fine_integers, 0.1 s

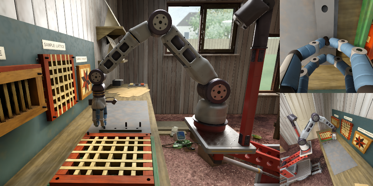R 870 32 899, 0 0 -100, 0 100 0, 5, tips 19 -8 147, 18 12 147, -18 6 145, -18 -6 145. Camera 657 808 1245, 1 -97 -23, -100 -1 0
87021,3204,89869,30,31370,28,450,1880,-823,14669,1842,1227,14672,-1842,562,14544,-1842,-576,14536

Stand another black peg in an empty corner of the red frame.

87018,3253,91900,35,31378,32,0,1877,214,14197,1842,-281,14071,-1842,-538,14031,-1842,527,14019
